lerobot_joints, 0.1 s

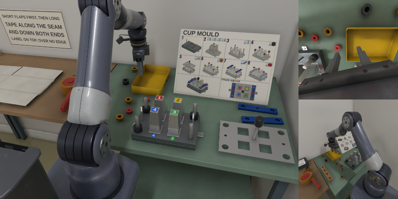R joints -2 44 67 0 68 78, 594 20 136, 0 -1 -100, 97 26 -1, 49. Torso joints 526. Base. Camera -297 -297 681, 76 24 -61, 27 -96 -5
{"j1.pos": -2.3, "j2.pos": 44.4, "j3.pos": 67.4, "j4.pos": -0.5, "j5.pos": 68.4, "j6.pos": 77.7, "grip.pos": 44, "t1.pos": 526.2, "forward.pos": 0.0, "left.pos": 0.0, "turn_left.pos": 0.0}

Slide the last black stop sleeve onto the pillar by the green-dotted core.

{"j1.pos": -6.5, "j2.pos": 50.0, "j3.pos": 61.2, "j4.pos": -0.3, "j5.pos": 68.9, "j6.pos": 81.7, "grip.pos": 44, "t1.pos": 526.2, "forward.pos": 0.0, "left.pos": 0.0, "turn_left.pos": 0.0}
